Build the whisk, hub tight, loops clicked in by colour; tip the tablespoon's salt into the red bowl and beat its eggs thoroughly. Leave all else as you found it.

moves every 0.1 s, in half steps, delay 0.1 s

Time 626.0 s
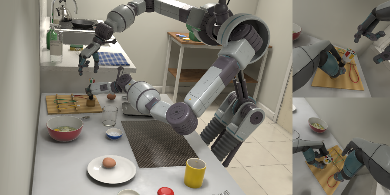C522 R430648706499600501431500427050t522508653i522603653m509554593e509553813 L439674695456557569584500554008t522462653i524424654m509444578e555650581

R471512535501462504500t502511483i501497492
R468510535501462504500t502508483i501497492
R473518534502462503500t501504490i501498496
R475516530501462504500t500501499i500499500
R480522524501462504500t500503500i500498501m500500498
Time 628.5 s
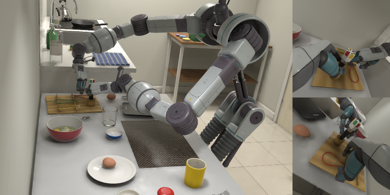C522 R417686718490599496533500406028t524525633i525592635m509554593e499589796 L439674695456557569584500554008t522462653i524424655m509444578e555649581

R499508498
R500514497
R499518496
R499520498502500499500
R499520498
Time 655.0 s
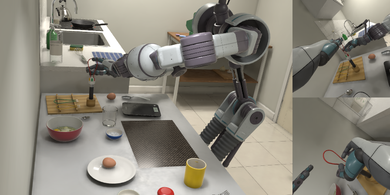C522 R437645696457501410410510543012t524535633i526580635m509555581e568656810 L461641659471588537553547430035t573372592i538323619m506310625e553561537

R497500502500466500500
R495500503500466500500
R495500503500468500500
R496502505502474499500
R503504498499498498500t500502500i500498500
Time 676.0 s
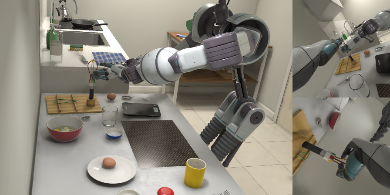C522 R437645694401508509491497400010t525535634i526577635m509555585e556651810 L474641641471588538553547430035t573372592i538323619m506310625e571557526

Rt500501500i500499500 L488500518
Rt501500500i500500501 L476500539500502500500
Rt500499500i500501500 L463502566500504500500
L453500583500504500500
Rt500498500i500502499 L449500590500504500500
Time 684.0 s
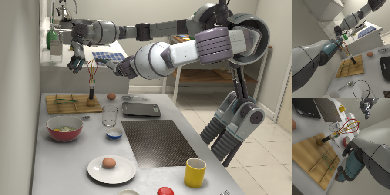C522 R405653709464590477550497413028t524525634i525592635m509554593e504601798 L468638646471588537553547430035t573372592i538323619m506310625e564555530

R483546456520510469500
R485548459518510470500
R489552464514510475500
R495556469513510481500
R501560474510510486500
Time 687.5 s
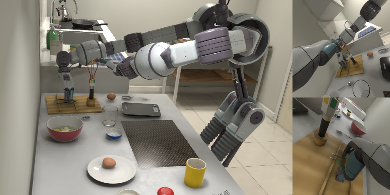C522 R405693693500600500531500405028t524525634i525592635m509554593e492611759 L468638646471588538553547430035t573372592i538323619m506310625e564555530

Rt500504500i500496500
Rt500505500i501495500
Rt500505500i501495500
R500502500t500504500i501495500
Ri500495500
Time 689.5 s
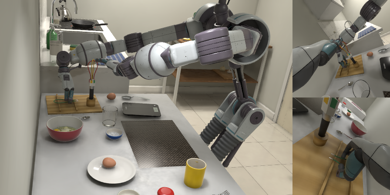C522 R405693693499600500531500405012t524534633i526580635m509554583e492611759 L468638646471588538553547430035t573372592i538323619m506310625e564555530

R500492500
R500490500t500502500i500496499m500501499
R500488500
R500484500
R500478500
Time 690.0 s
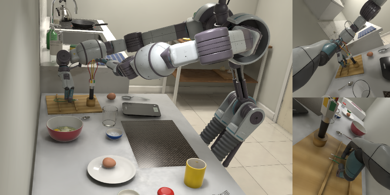C522 R406691693499600500531500405012t525534634i526579635m509556581e492610760 L468638646471588538553547430035t573372592i538323619m506310625e564555530

R500474500
R500478500
hold
hold
hold
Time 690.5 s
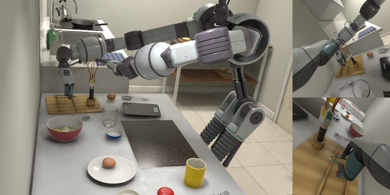C522 R406686693499600500531500405013t525534634i526579635m509556581e491608762 L468638646471588538553547430035t573372592i538323619m506310625e564555530

R497486502
R496470505500498503500
R495444511497494507500
R495424513496492508500
R491408519495490511500
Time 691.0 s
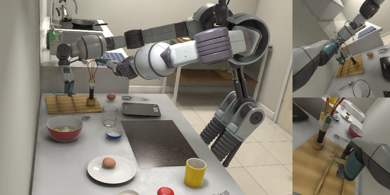C522 R405680694497600500533500406013t525534634i526579635m509556581e491606765 L468638646471588538553547430035t573372592i538323619m506310625e564555530

R494406519493490515500
R498408521490488520500
R503412525486488525500
R507418527484486529500
R507420530482486530500
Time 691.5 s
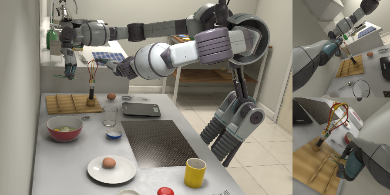C522 R403656699482598491542500409013t525534634i526579635m509556581e494598781 L468638646471588538553548430035t573372592i538323619m506310625e564555530

R507420527482484530500
R507422527483484532500
R509426523482486533500
R514430520480486531500
R522438514478484528500
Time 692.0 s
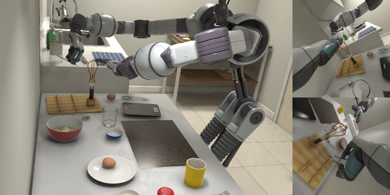C522 R404635705457586473554500416013t525534634i526579635m509556581e503596799 L468638646471588538553548430035t573372592i538323619m506310625e564555530

R529442506475484527500
R536450502475484527500
R537450500475484527500
R536452499475484527500
R538452498474484526500e540516535
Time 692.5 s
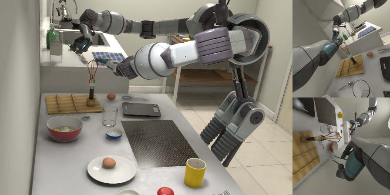C522 R411619706443566451565499424013t525534634i526579635m509556581e513599812 L468638646471588538553548430035t573372592i538323619m506310625e564555530

R538456495474484526500
R538456495473484527500
R542468487473484527500
R546478482473486524500
R552492470471488521500
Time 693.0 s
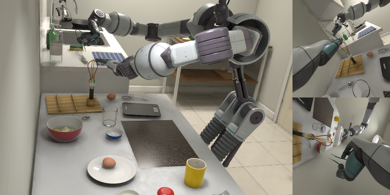C522 R421606704438537431575499433013t525534634i526579635m509556581e523605820 L468638646471588538553548430035t573372592i538323619m506310625e564555530

R556500462470490519500
R557510459471490518500
R552512463474490516500
R539516472479492512500
R523516481486496508500
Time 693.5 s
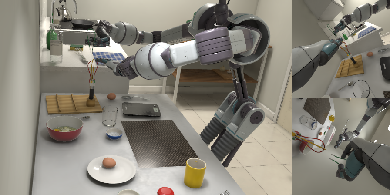C522 R435605695441509420581497441013t525534634i526579635m509556581e532618821 L468638646471588538553548430035t573372592i538323619m506310625e564555530

R510514490
R504512495498498501500
hold
hold
hold
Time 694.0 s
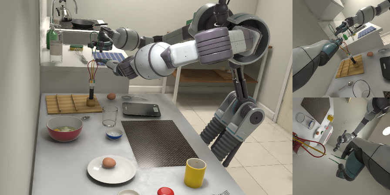C522 R438607693443502418582496443013t525534634i526579635m509556581e534624819 L468638646471588538553547430035t573372592i538323619m506310625e564555530

Rt500503498
Re497478512
Re493456525
Re493446527
Re493448525
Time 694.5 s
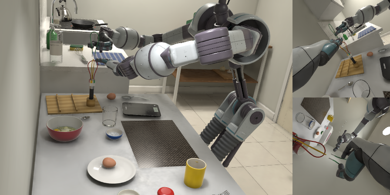C522 R438607693443502418582496443013t525534634i526579635m509556581e533620821 L468638646471588538553547430035t573372592i538323619m506310625e564555530

Re492448523
R501502502e492450520
Re493452517
Re490452514
Re491454511
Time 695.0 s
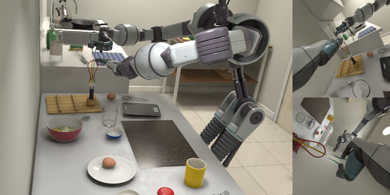C522 R439607693443502418582496443012t525534633i526579635m509556581e531607826 L468638646471588538553547430035t573372592i538323619m506310625e564555530

Re491454511
R498498501e494464509
R500502500500500500500e496480505
Re500492503
hold
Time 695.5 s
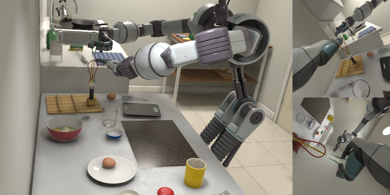C522 R438607693443502418582496443012t525534633i526579635m509556581e529597829 L468638646471588538553547430035t573372592i538323619m506310625e564555530

hold
hold
R501502502500502500500
R500504503
R498512504500504500500
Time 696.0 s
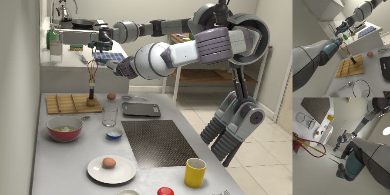C522 R439608693442502418582497442012t525534633i526579635m509556581e529597829 L468638646471588538553547430035t573372592i538323619m506310625e564555530

R497518502501506502500
R498530501t500501499i500498500m500499502
R498538501500504500500m500499503
R497548500m500499503
R497550500m500500502
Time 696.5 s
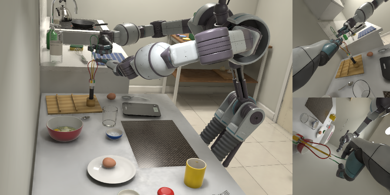C522 R438614694439502420580497439012t525534633i526579636m509555582e531599829 L468638646471588538553547430035t573372592i538323619m506310625e564555530

R500552500
R500556500
R500558500
R500556500
R500548500e499514491
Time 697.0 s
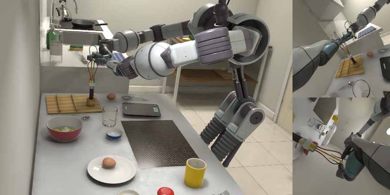C522 R438628693439502421579497439012t525534633i526579636m509555584e531606827 L468638646471588538553547430035t573372592i538323619m506310625e564555530

R500538500
R502530499
R503528500
R500518500
R500510500
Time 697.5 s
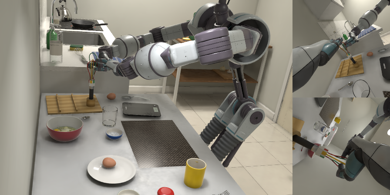C522 R438638693439502421579497439012t525534633i526579636m509555584e532609825 L468638646471588538553547430035t573372592i538323619m506310625e564555530

hold
hold
R500500500
hold
hold
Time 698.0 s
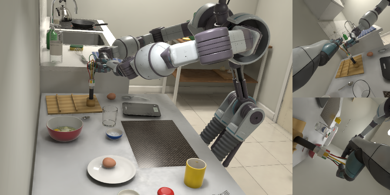C522 R438639693439502421579497439012t525534633i526579636m509555584e532610825 L468638646471588538553547430035t573372592i538323619m506310625e564555530

R501500502497498502500
R501502502495498506500
R501506502495500506500
R501506502493500505500
R501506502493500505500
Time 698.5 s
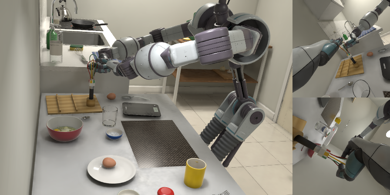C522 R438639694440498420580498440012t525534633i526579636m509555584e532612825 L468638646471588538553547430035t573372592i538323619m506310625e564555530

R500506500495500503500
hold
hold
hold
R502500499500498500500
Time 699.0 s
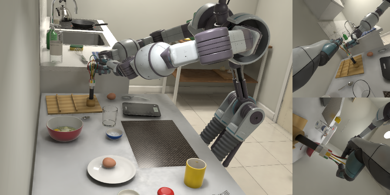C522 R438640694440494420580498440012t525534633i526579636m509555584e533614824 L468638646471588538553547430035t573372592i538323619m506310625e564555530

R502500499499496498500i501497498m500500501
R502502499
hold
R500504500
R500506500
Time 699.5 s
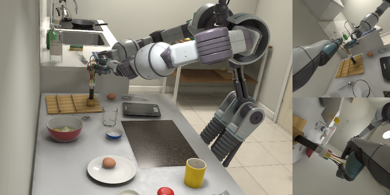C522 R439641694441494419581497441012t525534633i527579635m509555585e532615823 L468638646471588538553547430035t573372592i538323619m506310625e564555530

R500508500502500499500
R499508498503500498500
R497508500
R499508498503500498500
R499508498503500498500
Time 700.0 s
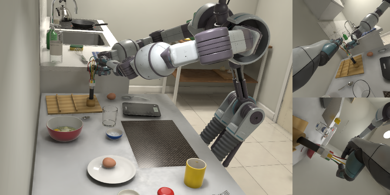C522 R438642693441496419581497441012t525534633i527579635m509555585e532615823 L468638646471588538553547430035t573372592i538323619m506310625e564555530

R499504498503500498500
hold
R500502500502500499500
hold
R500502500
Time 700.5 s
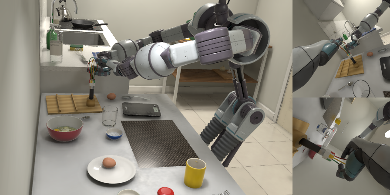C522 R438644693441498419581497441012t525534633i527579635m509555585e531614823 L468638646471588538553547430035t573372592i538323619m506310625e564555530

hold
hold
Rt500501500i500498500
Rt500501500i500499500
Rt500499500i500501500
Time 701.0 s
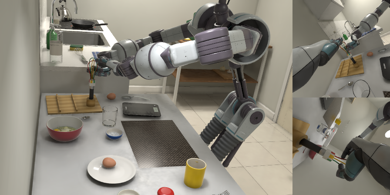C522 R438644693441499419581497441012t525534633i527579635m509555585e531614823 L468638646471588538553547430035t573372592i538323619m506310625e564555530

hold
Rt500498500i500502500
hold
Rt500496500i500503500
Rt500494500i499508500m500500502
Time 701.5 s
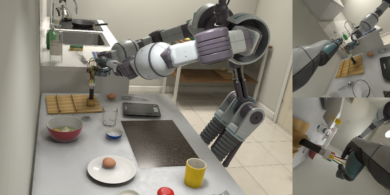C522 R438644693441499419581497441015t525533634i526580635m509555585e531614823 L468638646471588538553547430035t573372592i538323619m506310625e564555530

Rt500496500m500500505
Rm500500506
L500500503
Rm500500503 L492500516
L483500534500502500500
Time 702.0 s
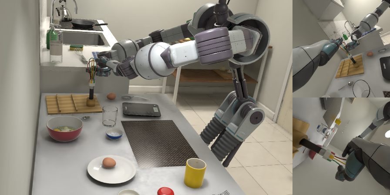C522 R438644693441499419581497441023t524528634i525588635m509555591e531614823 L468638646471588538553547430035t573372592i538323619m506310625e564555530

L470502558500504500500
L462502574500504500500
L459504583500504500500
R501500502 L457502585498504501500
R506498508 L460502585501504502500
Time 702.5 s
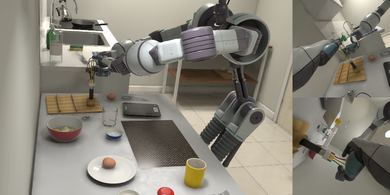C522 R438644693441499419581497441023t524528634i525588635m509555593e531614823 L460639661473588538551547428035t573372592i538323619m506310625e550557539

R513498515 L461500582501504502500
R519498523 L459502581
R524494527 L459500583501504502500
R527488530 L462504584500504500500
R528484529 L461504580500504500500
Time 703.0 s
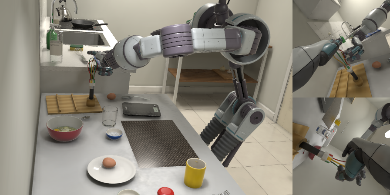C522 R442644697441499419581497441023t524528634i525588635m509555593e535612826 L449639682474588539549547426035t573372592i538323619m506310625e533559555

R526484523 L463506568
R521486519 L469512557
R513490511 L473514549
L474516543
L479520532
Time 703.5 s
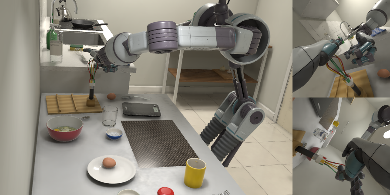C522 R447640703441499419581497441023t524528634i525588635m509555593e540608832 L440641699475588539547547425035t573372592i538323619m506310625e521561571

L485522520
L494520509
L500518503501500502500
L500516500
L499518498
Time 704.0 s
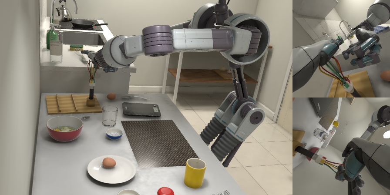C522 R447640703441499419581497441023t524528634i525588635m509555593e540608832 L436646704475588540547547425035t573372592i538323619m506310625e518566576

L499522498
L499526498
L500530500
L500532500
L500536500
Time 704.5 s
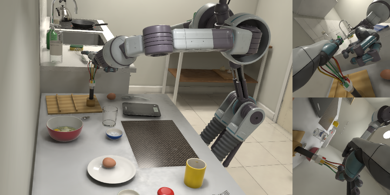C522 R448640703441499419581497441023t524528634i525588635m509555593e540608832 L436647704474589538547546425035t573372592i538323619m506310625e518566577

L499540498
L500542500
L498544501
hold
hold
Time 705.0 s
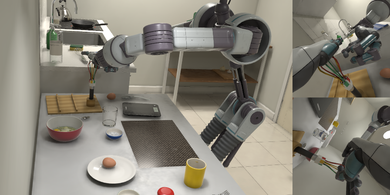C522 R448640703441499419581497441023t524528634i525588635m509555593e540608832 L437647704474589537547545424035t573372592i538323619m506310625e518564577

hold
hold
hold
R491502501
R488504501
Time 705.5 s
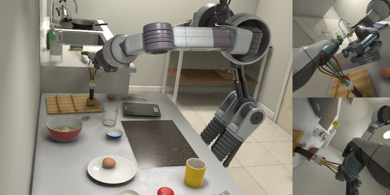C522 R448640703441499419581497441023t524528634i525588635m509555593e540608832 L436647703474590536547544424035t573372592i538323619m506310625e517564578

R487504499
hold
hold
hold
Rt500504500i500497500 L500534503
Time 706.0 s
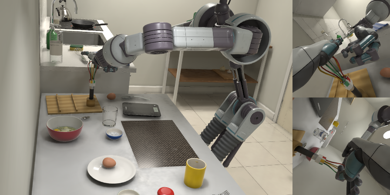C522 R447640703441498419581497441023t524528634i525588635m509555593e540608832 L436647704474590536547544424035t573372592i538323619m506310625e517564578

Rt500502499i500499499 L500522503
Rt500504499i500497499m500500498 L501504502
R496502501t500502500i500498500m500500501 L507484495
R506502501501496502500t500499500i500499500m500500501 L515466477
R517502500504492502500t500501500i500498500m500500499 L527456456
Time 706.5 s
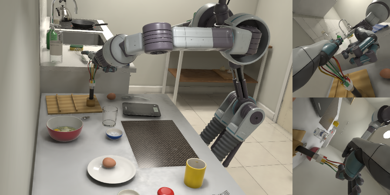C522 R446640703441499419581497441018t525531633i525585635m509555592e540608832 L437646703475589538547545424035t573372592i538323619m506310625e518563576

R533506501508484504500i500499500m499500500 L539460435
R543512501512478506500t500501500m500499500e491478504 L546474420
R550516504516472508500t500503499i501497499m500500497 L547488407500496500500
R554516503517468507500t499500500i500500501m500500501 L547498400
R554516500520466508500t500502500i500498500m500500499 L547500397499494498500
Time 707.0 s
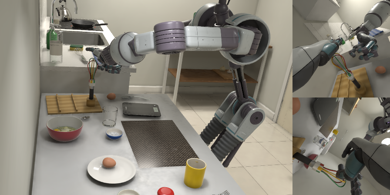C522 R455642704454502411589505454016t525532633i526584635m508554592e539604833 L447637687473588539548548426035t573372592i538323619m506310625e530558559

R552514497520466508500t500499501i500501501m500500502 L549500396500494497500
R546514496521466509500i500501500 L550502398500494497500
R541514495521466509500 L549502396499496498500
R538514495521468509500 L547504397499494498500
R538514495521468509500 L544508397499492498500
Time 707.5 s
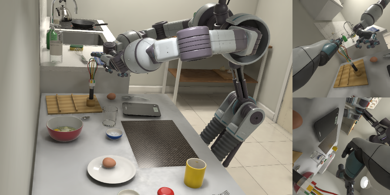C522 R469646703480516403597519483016t524533633i526584635m508554592e535601832 L460636660471588538551548429035t573372592i538323619m506310625e551556539

R538514495521468509500 L540514395499490498500
R540514494520466510500 L536518396500486500500
R537512493521466509500 L535524394499484498500
R538514495521468509500e468488479 L534526392499484498500
R535512497523470511500 L532522394500484500500
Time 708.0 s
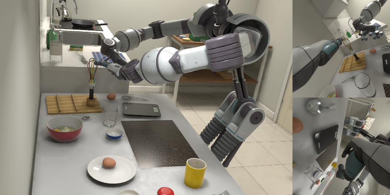C522 R480650702505533406595528515016t524532633i526584635m508554593e528599827 L470640633467588535559548435035t573372592i538323619m506310625e575558524

R534516503522470514500 L533526395499484498500
R532516507522470514500 L533524395499482498500
R531516510522472514500 L532522396500482500500
R531516510523472515500 L533524395500484500500
R531516510523472515500 L533524395499484498500e586508486
